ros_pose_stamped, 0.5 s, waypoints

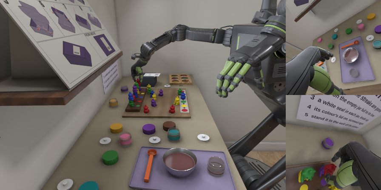R 593 -329 98, -3 3 -100, 58 -81 -4, 23, tips 15 20 125, 15 73 126, 6 43 69, -10 42 61, -22 40 56. L 397 400 273, 0 0 -100, -100 0 0, 96, tips 15 12 123, 21 -106 124, 4 -106 125, -13 -107 122, -28 -104 102. Base. Camera 714 834 458, -12 -92 -37, -99 15 -6
right_pose: {position: {x: 0.5930, y: -0.3293, z: 0.0985}, orientation: {x: -0.951, y: -0.308, z: 0.008, w: 0.021}}
right_gripper: {position: 0.0227}
right_thumb: {thumb_x: 0.0150, thumb_y: 0.0205, thumb_z: 0.1246}
right_index: {index_x: 0.0148, index_y: 0.0729, index_z: 0.1260}
right_middle: {middle_x: 0.0062, middle_y: 0.0435, middle_z: 0.0686}
right_ring: {ring_x: -0.0096, ring_y: 0.0423, ring_z: 0.0609}
right_little: {little_x: -0.0219, little_y: 0.0402, little_z: 0.0557}
left_pose: {position: {x: 0.3974, y: 0.3998, z: 0.2729}, orientation: {x: 0.707, y: -0.707, z: 0.000, w: 0.001}}
left_gripper: {position: 0.0960}
left_thumb: {thumb_x: 0.0151, thumb_y: 0.0120, thumb_z: 0.1231}
left_index: {index_x: 0.0211, index_y: -0.1056, index_z: 0.1242}
left_middle: {middle_x: 0.0040, middle_y: -0.1062, middle_z: 0.1253}
left_ring: {ring_x: -0.0125, ring_y: -0.1069, ring_z: 0.1215}
left_little: {little_x: -0.0281, little_y: -0.1044, little_z: 0.1022}
base: {forward: 0.0000, left: 0.0000, turn_left: 0.000}

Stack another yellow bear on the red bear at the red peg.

right_pose: {position: {x: 0.5835, y: -0.3322, z: 0.1148}, orientation: {x: -0.952, y: -0.305, z: 0.008, w: 0.018}}
right_gripper: {position: 0.0217}
right_thumb: {thumb_x: 0.0150, thumb_y: 0.0215, thumb_z: 0.1246}
right_index: {index_x: 0.0151, index_y: 0.0736, index_z: 0.1260}
right_middle: {middle_x: 0.0062, middle_y: 0.0433, middle_z: 0.0730}
right_ring: {ring_x: -0.0103, ring_y: 0.0419, ring_z: 0.0648}
right_little: {little_x: -0.0219, little_y: 0.0399, little_z: 0.0581}
left_pose: {position: {x: 0.3975, y: 0.3997, z: 0.2730}, orientation: {x: 0.707, y: -0.707, z: 0.000, w: 0.001}}
base: {forward: -0.0001, left: -0.0001, turn_left: 0.000}
